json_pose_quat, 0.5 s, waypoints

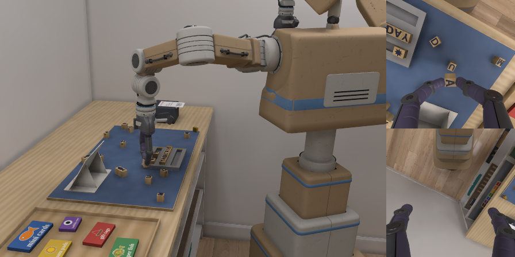R 347 -13 351, 0 0 -100, 0 100 0, 126, tips 0 -74 146, 0 74 147. L 19 616 94, -1 2 -100, -100 -4 1, 15, tips 0 16 145, 0 -16 146. Base. Camera -1132 834 629, 89 -29 -35, -30 -95 2
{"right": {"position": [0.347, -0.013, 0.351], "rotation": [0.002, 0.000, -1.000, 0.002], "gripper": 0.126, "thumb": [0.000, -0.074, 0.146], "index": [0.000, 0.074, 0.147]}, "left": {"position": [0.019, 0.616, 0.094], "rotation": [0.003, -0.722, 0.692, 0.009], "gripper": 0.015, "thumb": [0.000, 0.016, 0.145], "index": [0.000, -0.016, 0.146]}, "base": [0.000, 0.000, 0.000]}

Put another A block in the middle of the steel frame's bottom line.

{"right": {"rotation": [0.000, 0.000, -1.000, 0.001]}, "left": {"position": [0.093, 0.527, 0.096], "rotation": [0.000, -0.346, 0.938, -0.001], "gripper": 0.000, "thumb": [0.000, 0.008, 0.143], "index": [0.000, -0.005, 0.142]}}
